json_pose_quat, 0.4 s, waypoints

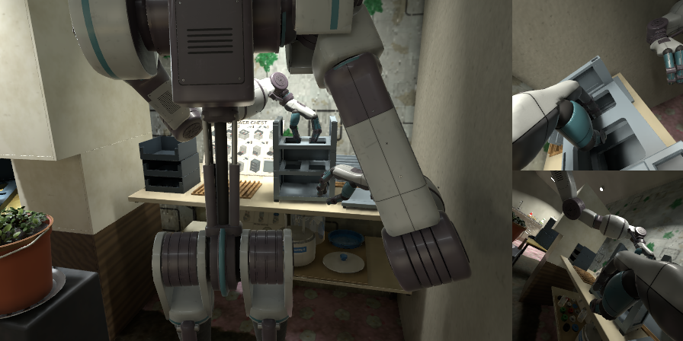R 378 -298 855, 45 47 -76, 53 54 65, 19, tips 21 38 153, 30 78 154, 6 77 154. L 673 -264 988, -1 -3 -100, 17 98 -3, 26, tips 22 -35 153, 30 -81 155, 5 -82 155. Base. Camera -726 -71 1253, 96 1 -27, 0 -100 -3
{"right": {"position": [0.378, -0.298, 0.855], "rotation": [0.130, 0.353, 0.869, 0.321], "gripper": 0.019, "thumb": [0.021, 0.038, 0.153], "index": [0.030, 0.078, 0.154], "middle": [0.006, 0.077, 0.154]}, "left": {"position": [0.673, -0.264, 0.988], "rotation": [0.005, -0.086, -0.996, 0.014], "gripper": 0.026, "thumb": [0.022, -0.035, 0.153], "index": [0.030, -0.081, 0.155], "middle": [0.005, -0.082, 0.155]}, "base": [0.000, 0.000, 0.000]}

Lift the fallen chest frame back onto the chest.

{"right": {"rotation": [0.135, 0.352, 0.868, 0.323], "gripper": 0.018, "thumb": [0.021, 0.039, 0.153]}, "left": {"position": [0.673, -0.264, 0.984], "rotation": [0.002, -0.083, -0.996, 0.013], "gripper": 0.011, "thumb": [0.024, -0.059, 0.146], "index": [0.030, -0.066, 0.150], "middle": [0.006, -0.073, 0.151]}}
